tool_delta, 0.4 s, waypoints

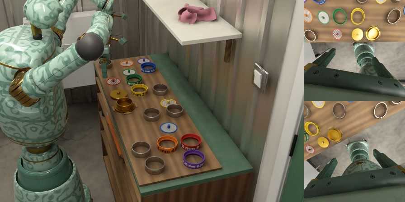R -201 761 1425, 0 100 0, 5 0 -100, 110. L -215 769 1696, 0 100 0, 5 0 -100, 110. Base. Camera 1076, 0 55 84, 100 0 0

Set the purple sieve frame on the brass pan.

R500499500 L500499500500500500500 B535540604
